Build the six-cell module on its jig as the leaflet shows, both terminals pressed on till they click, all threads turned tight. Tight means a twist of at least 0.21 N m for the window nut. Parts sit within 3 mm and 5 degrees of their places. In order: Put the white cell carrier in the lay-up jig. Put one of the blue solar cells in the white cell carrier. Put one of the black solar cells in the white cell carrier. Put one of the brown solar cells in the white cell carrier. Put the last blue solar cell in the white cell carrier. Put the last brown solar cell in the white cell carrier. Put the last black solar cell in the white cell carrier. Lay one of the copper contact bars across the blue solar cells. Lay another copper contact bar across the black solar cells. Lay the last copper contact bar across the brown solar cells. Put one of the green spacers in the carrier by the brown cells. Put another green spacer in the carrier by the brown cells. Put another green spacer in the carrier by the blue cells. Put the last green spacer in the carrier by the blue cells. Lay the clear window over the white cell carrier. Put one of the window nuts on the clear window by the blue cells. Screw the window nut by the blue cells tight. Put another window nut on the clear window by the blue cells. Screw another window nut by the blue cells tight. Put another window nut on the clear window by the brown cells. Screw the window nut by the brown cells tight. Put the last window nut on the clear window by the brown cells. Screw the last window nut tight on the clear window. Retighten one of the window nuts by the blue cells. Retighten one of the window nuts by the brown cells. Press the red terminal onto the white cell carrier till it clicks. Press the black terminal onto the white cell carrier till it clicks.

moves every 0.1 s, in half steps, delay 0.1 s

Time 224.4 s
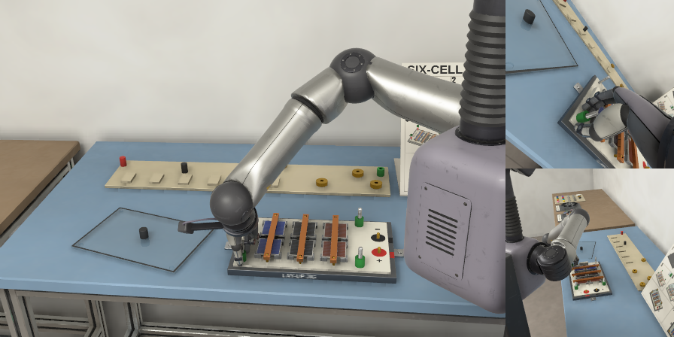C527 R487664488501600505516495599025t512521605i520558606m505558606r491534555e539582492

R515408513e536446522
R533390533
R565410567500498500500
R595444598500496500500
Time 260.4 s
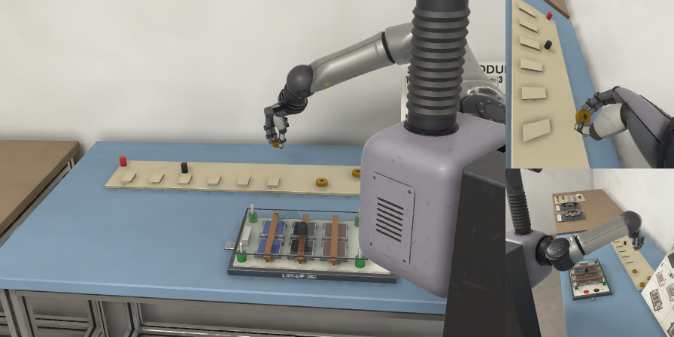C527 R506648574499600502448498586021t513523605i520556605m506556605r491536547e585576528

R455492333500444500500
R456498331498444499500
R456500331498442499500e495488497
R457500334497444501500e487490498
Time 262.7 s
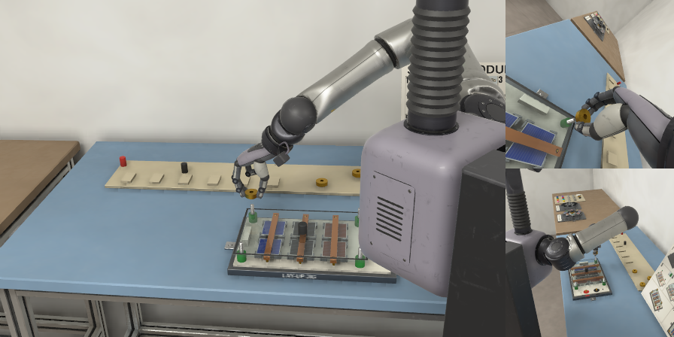C527 R493652523499600500409499540021t513523605i520556605m506556605r491536547e580574527

R498520499
R498512499
R499510497
R499512497
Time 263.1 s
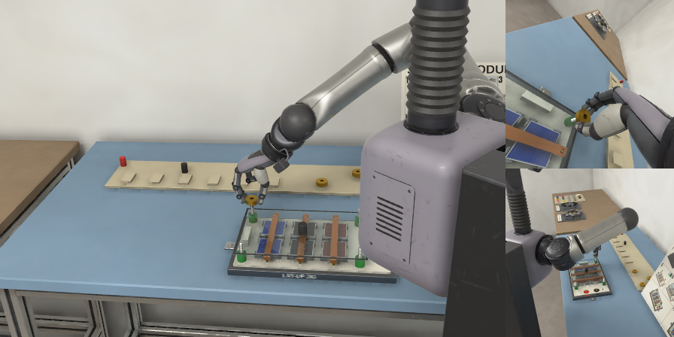C527 R493656523499600500409499540021t513523605i520556605m506556605r491536547e579576528

R499516497
R499518497
R498516499
hold
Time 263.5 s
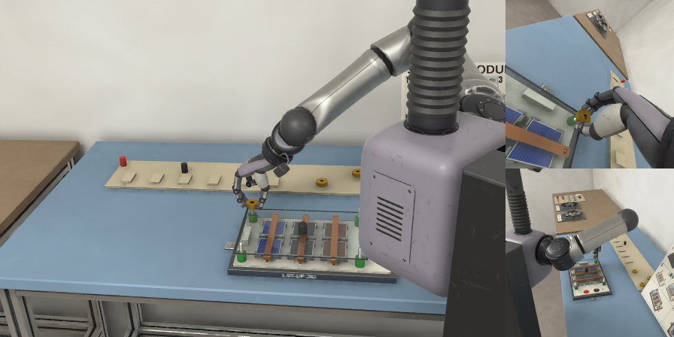C527 R493659523499600500409499540021t513523605i520556605m506556605r491536547e578577528

hold
R499500497
hold
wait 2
R499500497500516500500t502515495m499493497
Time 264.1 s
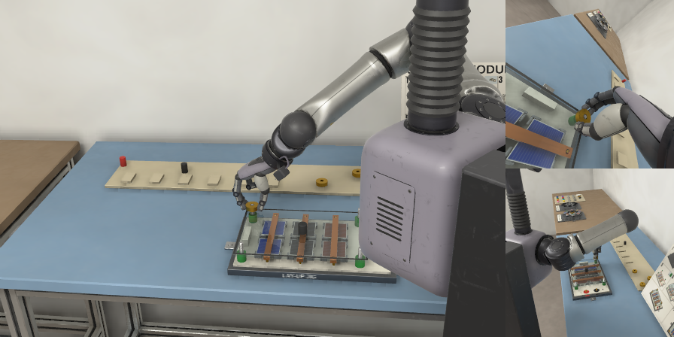C527 R493659523499600500409499540021t513523605i520555605m506556605r491536547e578578529

R499500497500536500500t502521493i499490497m499490496
R499500497500576500500t502522493m499489496e463516501
R498500499500610500500
R498500499500636500500t503521493
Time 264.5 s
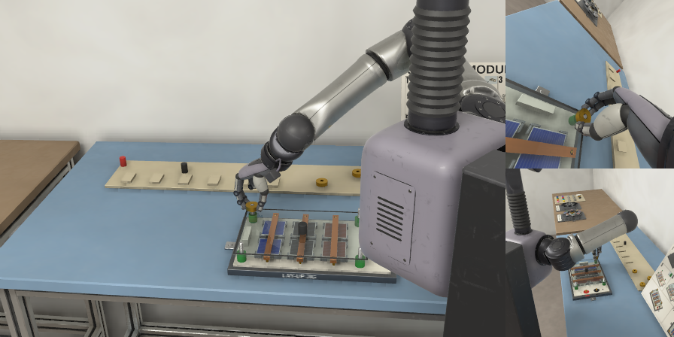C527 R493659523499600500425500566019t512524604i521555605m504555605r491536547e574579529

R497500498500648500500e386520479
R497500498503654499500
R497500498503654499500
R498500499501654498500
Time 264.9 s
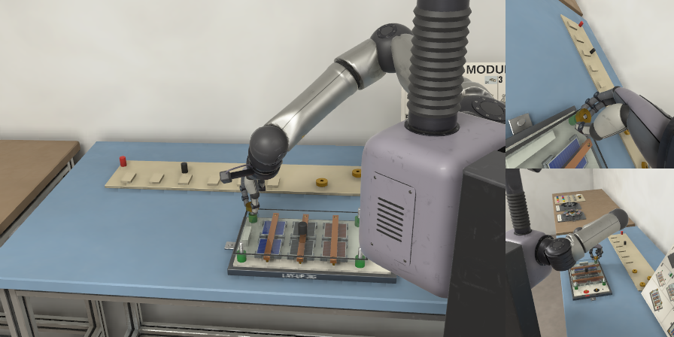C527 R493660523499600500496500600019t512523604i521555605m504554605r491536547e557582525

R498500499501654498500
R498500499499654497500e414520455
R498500499501656498500
R498500499501656498500
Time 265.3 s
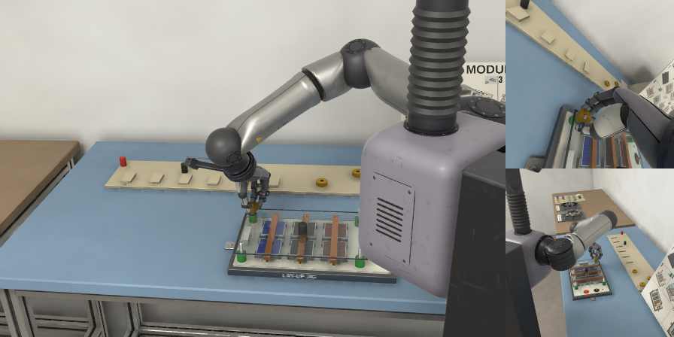C527 R493660523500600501571499571019t511523604i521555605m504554605r491536547e543587519

R498500499500656500500t505522492m501491496
R498500499500654500500
R500500500500654500500
R500500500500654500500
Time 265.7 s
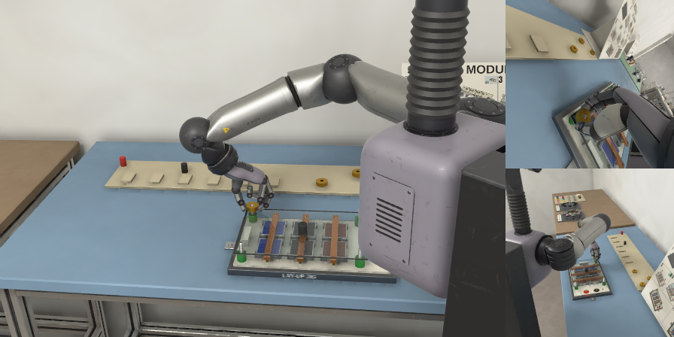C527 R492660523501600501600499496019t512524604i521555605m505555605r491536547e538593516

R502500501500656500500t504521493i497489497
R502500501499656502500
R502500501499656502500
R502500501499656502500
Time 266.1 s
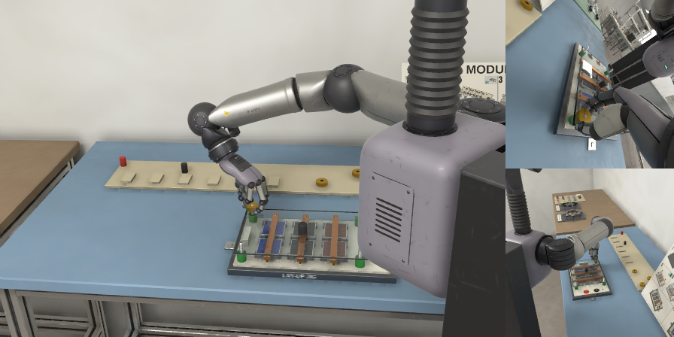C527 R492660523501600500564500424019t512523604i521555605m505555605r491536547e543598520

R502500501497656501500
R500500500497656501500
R501500498497656501500
R501500498499656502500
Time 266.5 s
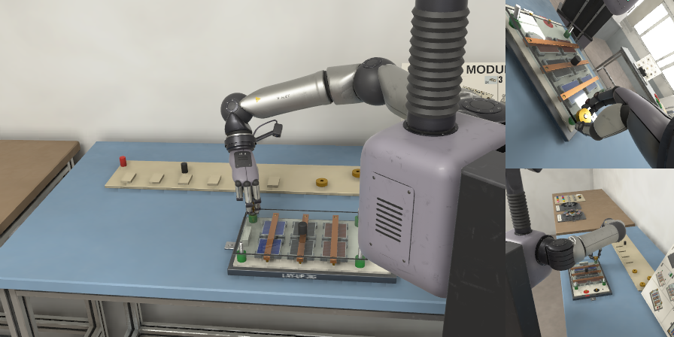C527 R492660523501600500487500401019t512523604i521555605m505555605r491536547e560596528

R501498498499648502500
R501498498498610503500
hold
R499498497498528503500
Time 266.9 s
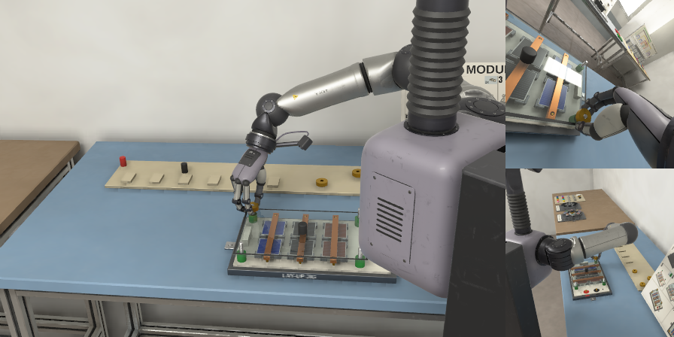C527 R493660523500600499430500429019t512524604i521555605m505555605r491536547e576592531

hold
hold
hold
R499500497500492500500t504516495i498491497m500493497
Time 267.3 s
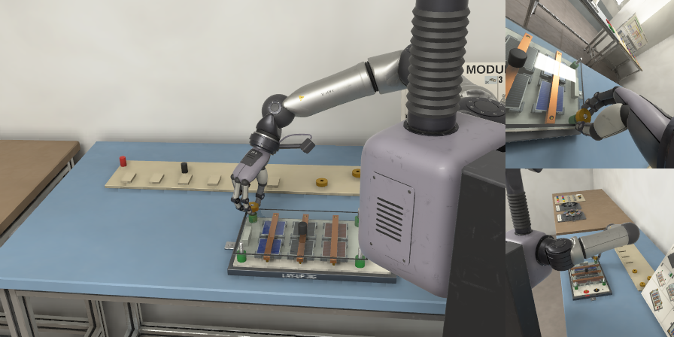C527 R493660523500600499427499432019t512524604i521555605m505555605r491536547e577592531

R499500497500482500500t501506499i499497499m500497499
R499500497500458500500t500499500i500501500m500501500
R499500497500434500500t500498500i500502500m500502500
R499500497500402500500t500497500i500503500m500503500
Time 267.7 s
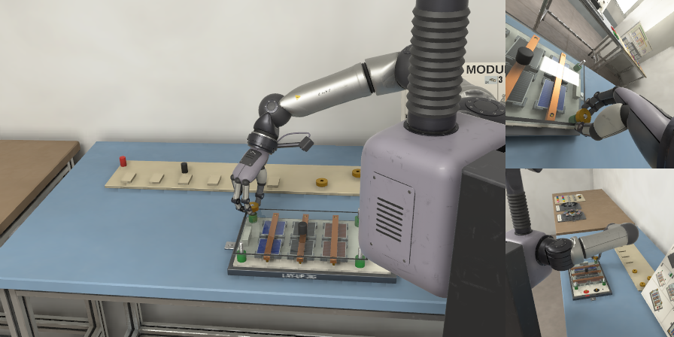C527 R493660523500600499440499420023t512521605i521557605m505557605r491536547e573594531

R498500499500376500500t500496500i500504500m500504500
R498498496499358502500t500496500i500504500m500505500r500499504
R498496496499350502500i499503500m500502500r500498505
R499496494500346500500i499501500r500498505
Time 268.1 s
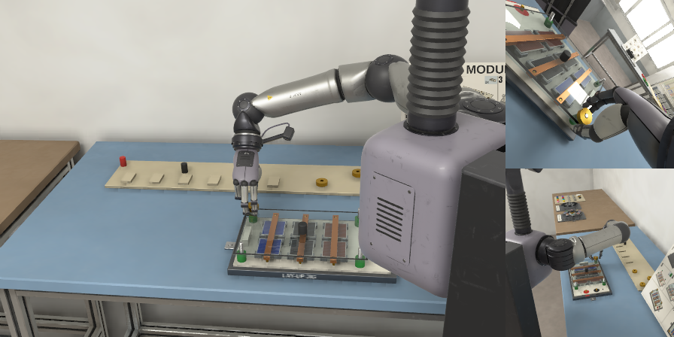C527 R493660523500600499515499401032t512517605i520561605m505562605r491534551e556597527

R499496497500346500500r500499504
R499496497501346498500r500500503
R499496497501346498500e425478450
R499496497501346498500e443452456
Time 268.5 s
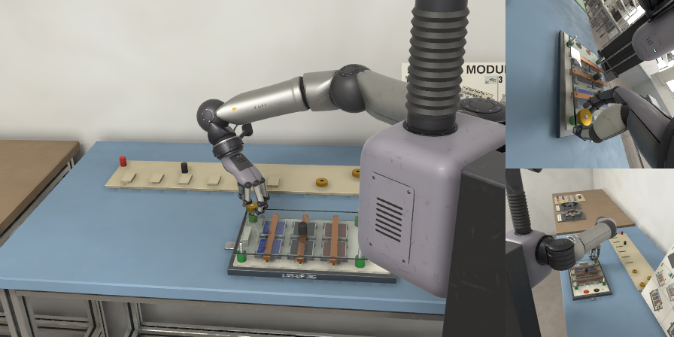C527 R493660523500600499577499436032t512517605i520561605m505561605r491534555e541597519

R499496497501346498500r500500501e457430460
R501498498502346497500
R501498498502346497500m501500500
R503498499502346497500
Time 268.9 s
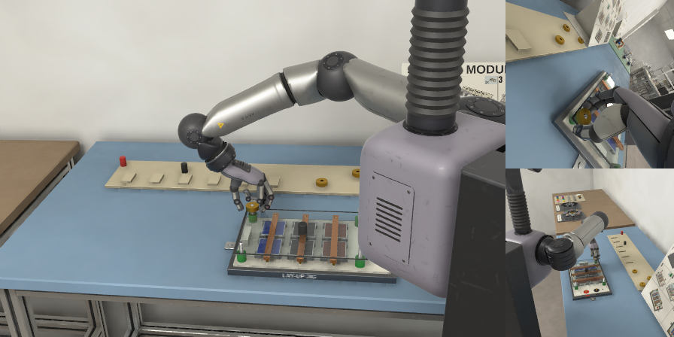C527 R492660523501600501599498514032t512517605i520561605m505561605r491534556e536587514

R501496498501346498500
R501496498501346498500
R501496496501346498500
R502498497501348498500
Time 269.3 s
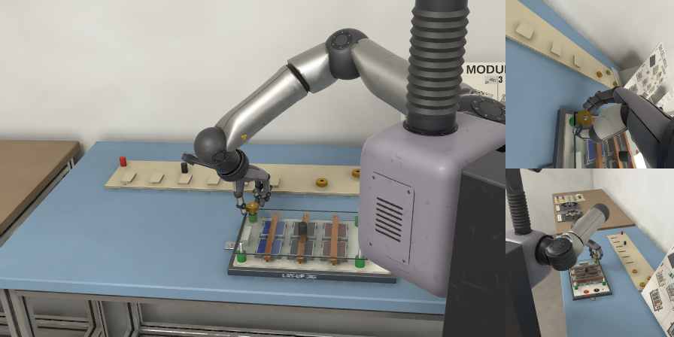C527 R492660523501600503556497583032t512517605i520561605m506561605r491534556e541577515

R501498496501348498500
R502498497500348500500
R502498494500346500500
R502498494500346500500
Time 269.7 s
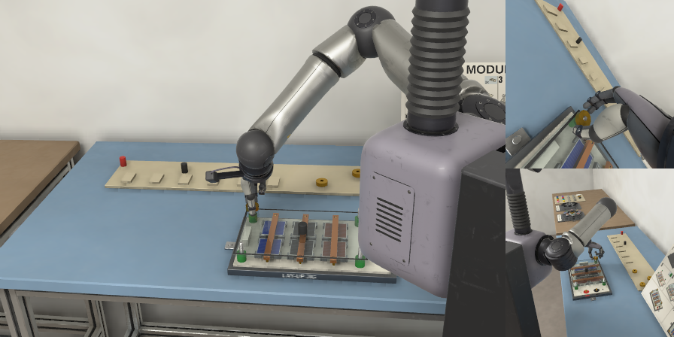C527 R492660523499600503468497595032t512517605i520561605m506561605r491534556e554570520

R502498494500346500500
R502498497502346501500
R501496498502354501500
R503496499502392501500
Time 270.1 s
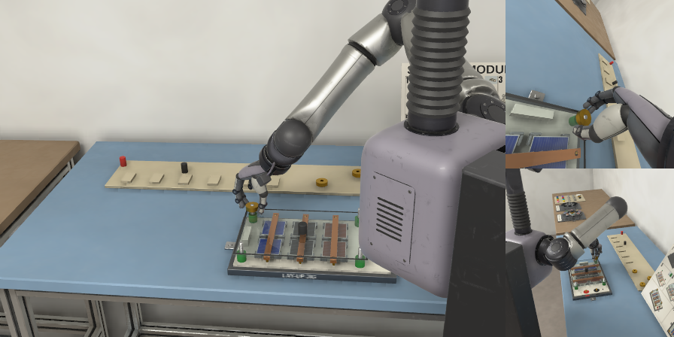C527 R493660522498600501413497549032t512517605i520561605m506561605r491534556e569566523

hold
hold
hold
hold
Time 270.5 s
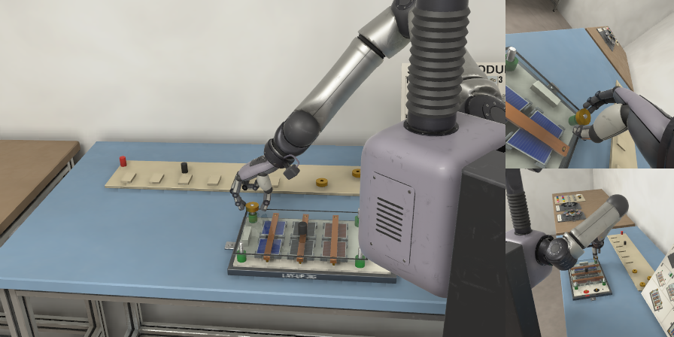C527 R493659523497600501403497524032t512517605i520561605m506561605r491534556e570564522

R498498499499500502500
hold
hold
R498500499
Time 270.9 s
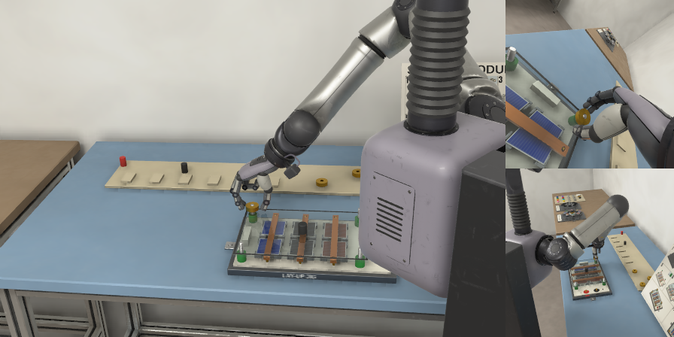C527 R493659523496600500403496524032t512517605i520561605m506561605r491534556e570564522

Rt500505500i500495500m500496500
Rt500506500m500495500
Ri500494500m500495500
Rt500505500i500494500m500495500
R499498497501502498500t500500499i500499500m500495500
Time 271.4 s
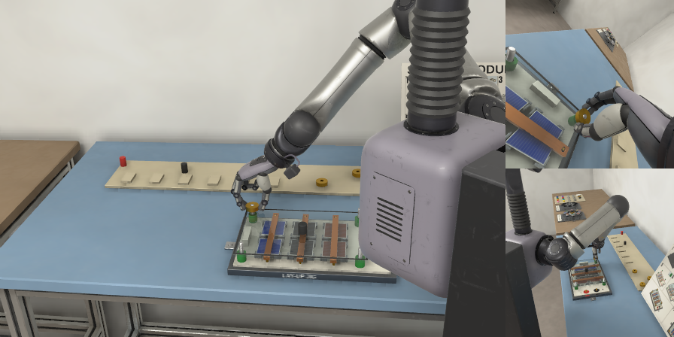C527 R493660523496600500403496524023t512521605i520557606m506557605r491534556e570565522

Rt501506499i499497499m499498499
R499500497501506498500t501514496i499493498m499495497r500500498e504506505
R499500497500516500500t502520494i499490497m499493496e509512508
R499498497500532500500m500493497r500500497
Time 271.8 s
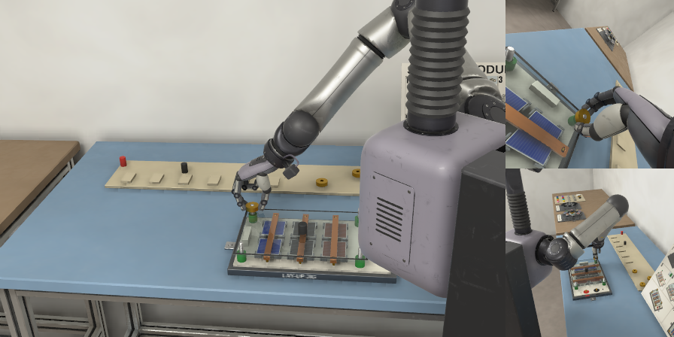C527 R493660523497600501403497526020t512522604i520555606m505555605r491534555e571565523

R499498497500570500500t503519494i498489497m500492497
R498498496500608500500r500500498
R498498496500638500500t503519494r500500498
R498498496502652501500t504521493i498489496m500492497r500500498e400520479
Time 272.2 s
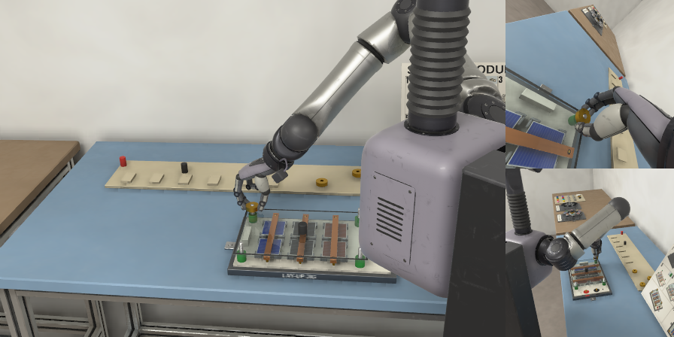C527 R493660523498600501420497560019t511523604i520555606m505554604r491534552e566568523

R498498496503658499500r500500498
R498498496503660499500r500501498
R495498497501660498500r500501498
R495498497501660498500
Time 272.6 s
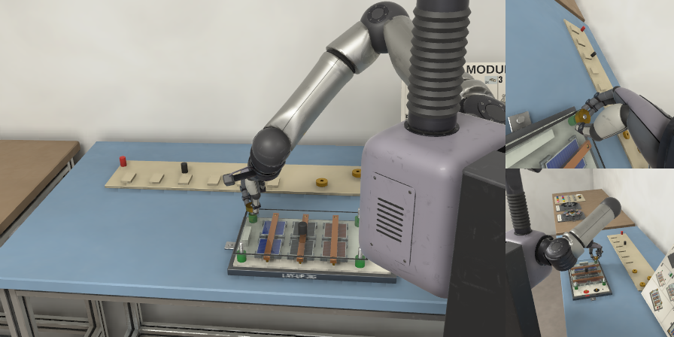C527 R493660523499600503492497600019t511522604i520554605m505554604r491534549e550572518

R495498497501660498500
R497498498501660498500r500501499
R497500498500660500500
R496500499500660500500t506522493r500501499
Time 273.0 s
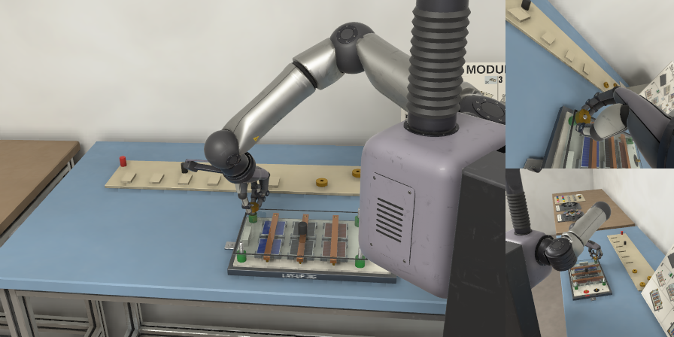C527 R493660523502600502570497571019t510523604i520554605m505554605r491535548e538581514

R496500499500660500500
R496498499500660500500
R497498501500660500500
R499498502500660500500
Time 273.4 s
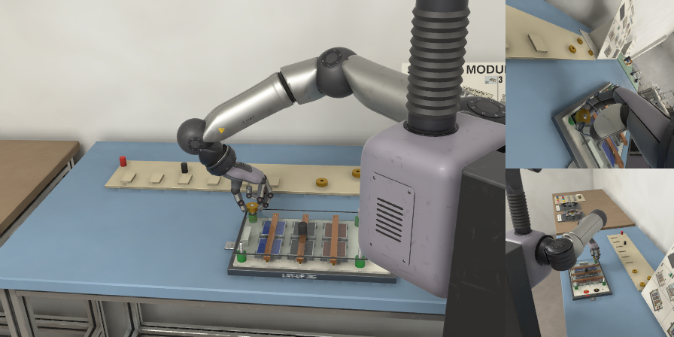C527 R492660522503600500600497494019t512524604i520556605m505555605r491536547e535591513

R501500503500660500500
R501500503500660500500
R501500503500662500500
R502500501500662500500
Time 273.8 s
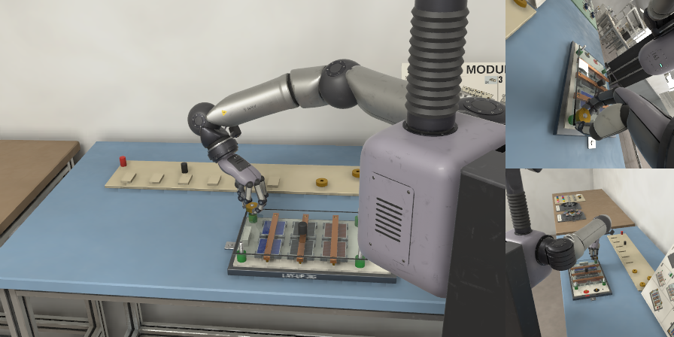C527 R492660523502600498561497421019t512524604i520556605m505555605r491536547e543594520

R502498501498662499500e638490564
R502498501499662502500
R503498499499662502500
R503498499499654502500
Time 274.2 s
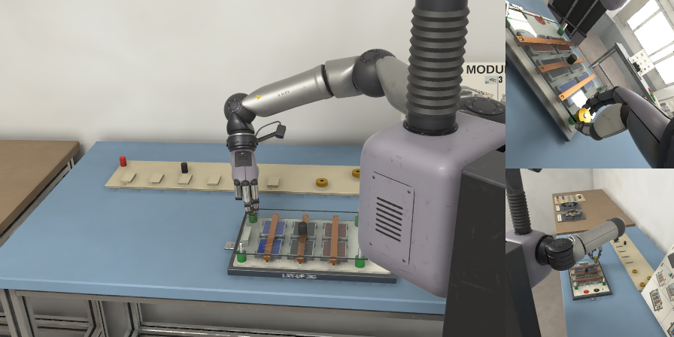C527 R492660523500600498479498402019t512524604i520556605m505555605r491536547e563592529

R501498498498614503500
hold
R499498497498528503500
R499498497
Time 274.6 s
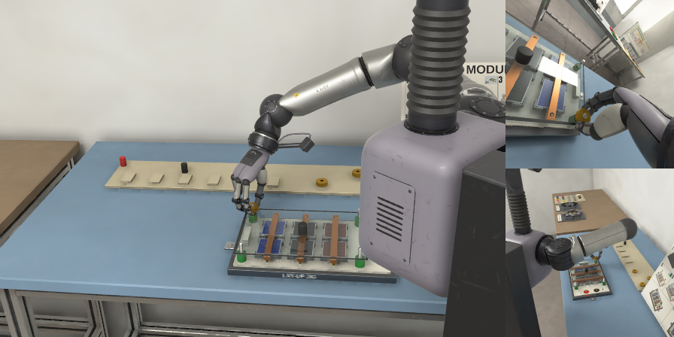C527 R493660523498600497429497430019t512524604i520556605m505555605r491536547e575588530

hold
hold
R499498497502494501500t503516495i499490497m500493498
R499498497502482501500t501505499i500497499m500498499
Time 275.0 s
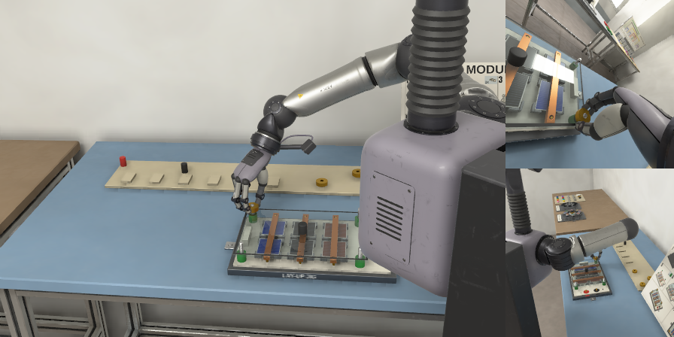C527 R493660523497600497427496431019t512524604i520556605m505555605r491536547e575587530

R499498497502458501500t500499500i500501500m500501500
R499498497500434500500t500498500i499502500m500502500
R499500497501402498500t500497500i499503500m500503500
R499500497500376500500t500496500i500504500m500504500
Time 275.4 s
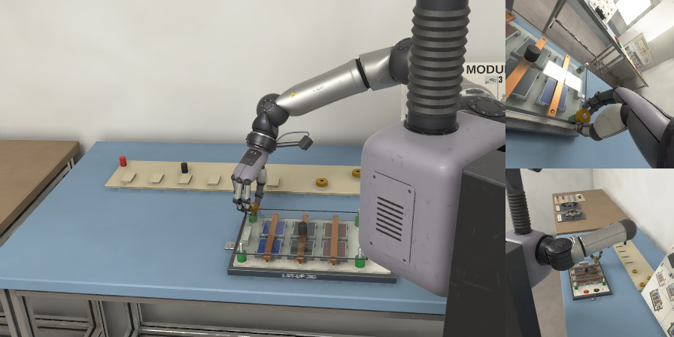C527 R493660523498600497450497413025t513521605i520559605m505558605r491536547e569591530

R499500497500358500500t500496500i500504500m500505500r500499504
R498498496500350500500i500502500
R498498496500346500500m500501500r500499505
R497496493500346500500i500499500r500499504
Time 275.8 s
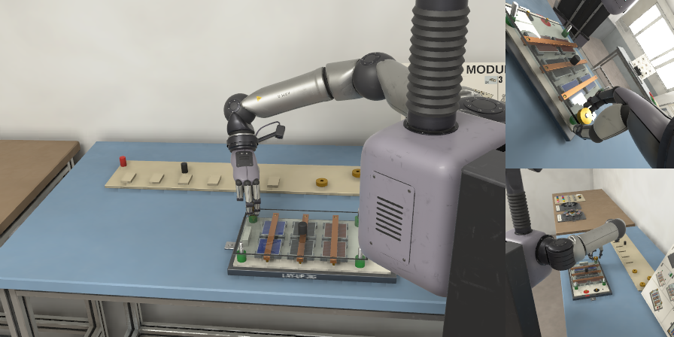C527 R493660523500600497526497403032t512518605i520562605m505562605r491535551e550595524

R499496494501346498500r500499504
R499496494501346498500
R499498497501346498500e444466454
R499498497501346498500
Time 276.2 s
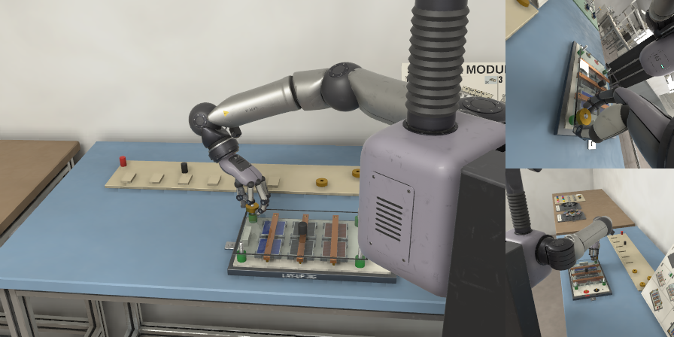C527 R492660523502600498588497453032t512517605i520561605m505561605r491534555e537595516

R501498498503346499500
R501496498503346499500
R501498498503346499500
R501498498501346498500
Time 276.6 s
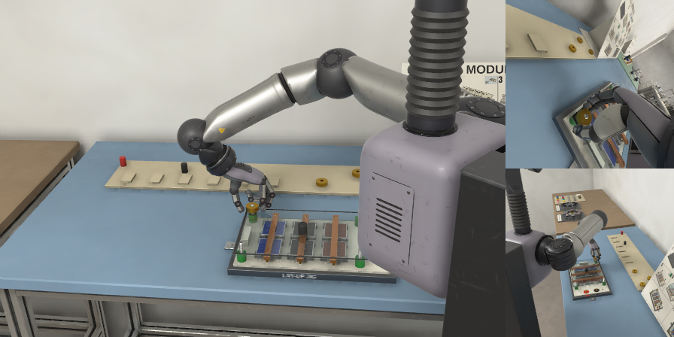C527 R492660523503600501594497534032t512517605i520561605m505561605r491534555e536586514

R499498497501346498500
R501498496500346500500
R501498496500346500500
R503498495500346500500
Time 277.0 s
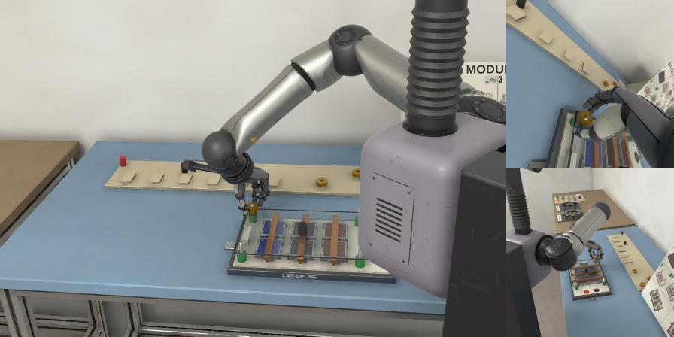C527 R492660523501600503528497596032t512517605i520561605m505561605r491534555e543576516

R502498494500348500500
R502498494500348500500
R501498496500348500500
R501498496500346500500e612486531
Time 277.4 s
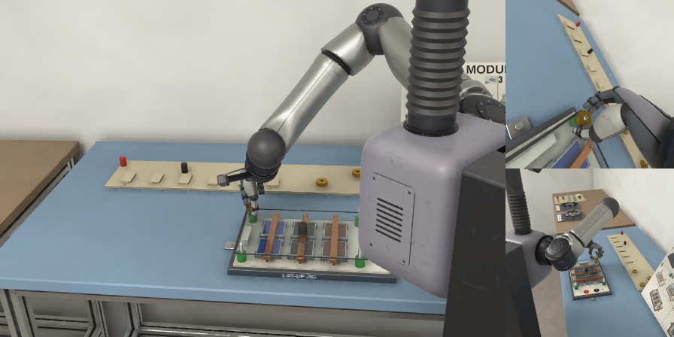C527 R492660523499600503458497591032t513517605i520561605m505561605r491534555e558569521

R502498497500346500500
R501498498502354501500
R503498499501392503500
R500496500501438503500
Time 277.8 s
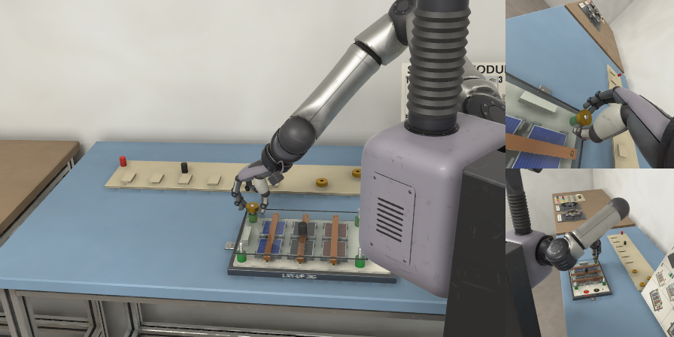C527 R493660522497600501406497535032t513517605i520561605m505561605r491534555e570567523

hold
R498498499500492500500
hold
hold
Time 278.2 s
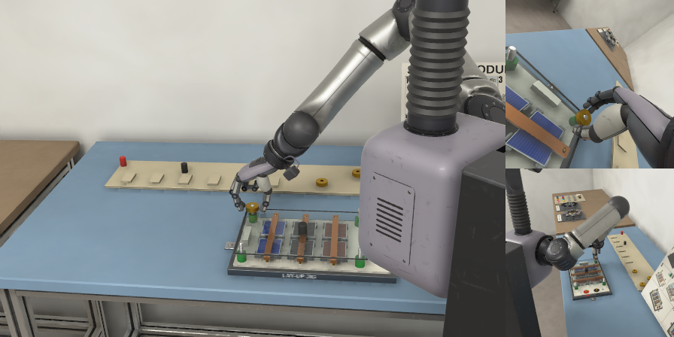C527 R493660523497600501403496524032t513517605i520561605m505561605r491534555e570565523

hold
Rt500504500i500495500m500496500
Rt500505500m500495500
R498500499500502500500t500505500i500494500m500495500
Rt500500499i500494500m500495500
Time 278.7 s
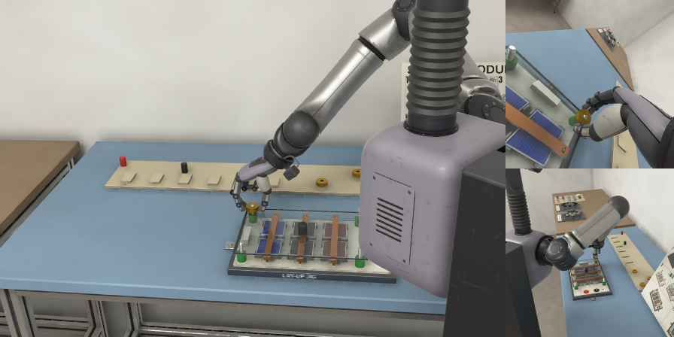C527 R493660523497600501403497524024t513520605i520556606m505556605r491534555e570565523

R498500499500504500500t500499500i500494500m500495500
R498500499500506500500t500501500i500498500m500499500
R501500498500516500500t501511498i499496498m500498498r500500499
R501500498500530500500t502519495i499493497m500495497r500500498
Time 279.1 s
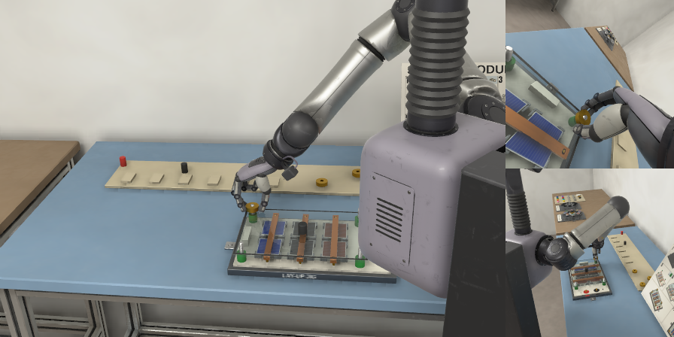C527 R492660523497600501404497527022t513520605i520554606m505555605r491534555e571566523

R499500497500570500500t502523492i498490496m500491496r500500497
R498498499500608500500t502521493
R498498499500638500500i498489497m499490497r500500498
R498498499501652498500r500500498e402520481
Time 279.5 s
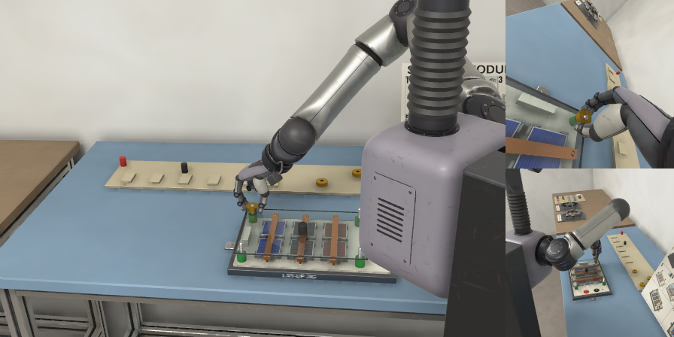C527 R492660523497600501426497568020t512522604i520553605m506554605r491534552e566569523

R498498499501658498500r500500498
R498498499501660498500
R499498497501660498500t503522493i499491497m500492496r500501498
R499498497501660498500
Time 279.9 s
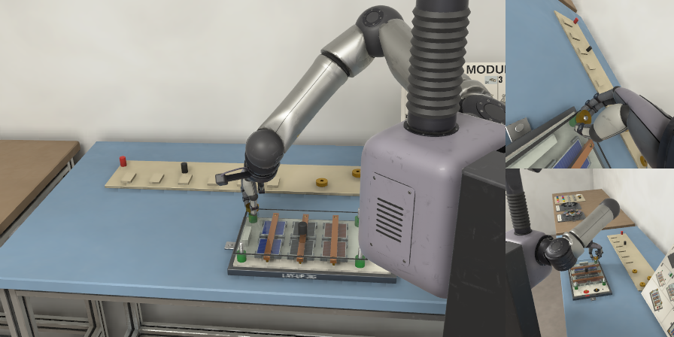C527 R492660523500600502502498600019t512521604i520552605m505553605r491534550e550573519

R499498497501660498500
R499498497501660498500r500501498
R499498497501660498500
R499498497500660500500
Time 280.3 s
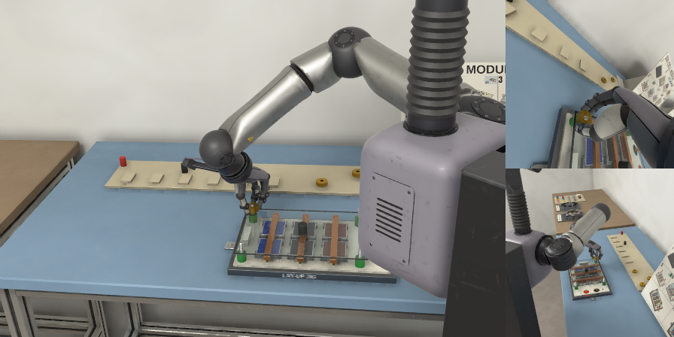C527 R493660523503600502584497555019t511522604i520552605m505554605r491536547e538582515

R499498497500660500500
R499498497500660500500
R499500497498660499500
R498500499498660499500
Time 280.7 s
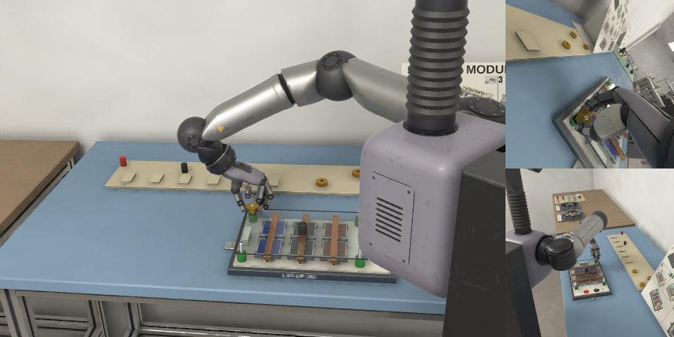C527 R493660523503600500598497482019t512522604i521553605m505555605r491536547e535591514

R498500499500658500500
R498498499500658500500
R498498499500660500500t504520494i498489496m499489496r500501500
R498498499498660499500
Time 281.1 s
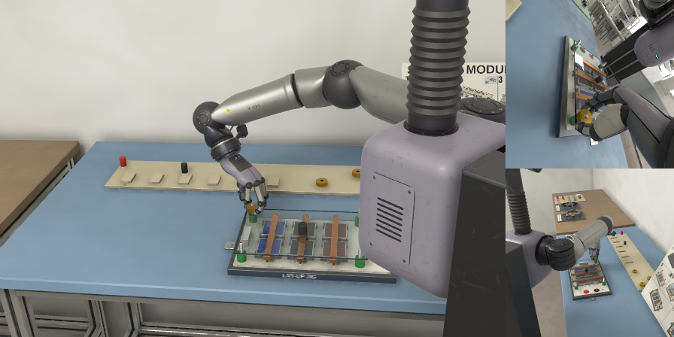C527 R493660523501600497542497409019t513523604i521554605m505555605r491536547e543595520

R498498499498660499500e635488562
R499498497500660500500
R500498500500662500500e648476542
R498498499499654502500
